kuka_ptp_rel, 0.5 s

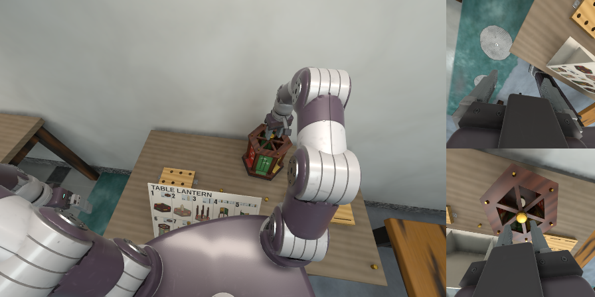R joints 20 24 37 77 1 41 -24, 471 -333 270, 3 0 -100, 6 -100 0, 40. L joints 47 16 14 120 0 31 -46, 280 419 311, -1 -1 -100, 0 -100 1, 94. Torso joints 855. Base. Camera 13 -14 920, 55 -12 -83, -21 -98 0

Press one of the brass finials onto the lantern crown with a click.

R: PTP_REL {A1 2.29, A2 -17.51, A3 8.03, A4 25.85, A5 0.46, A6 -16.26, A7 -2.81}
L: PTP_REL {A1 -0.26, A2 -0.68, A3 1.56, A4 -1.11, A5 -0.12, A6 0.28, A7 0.35}
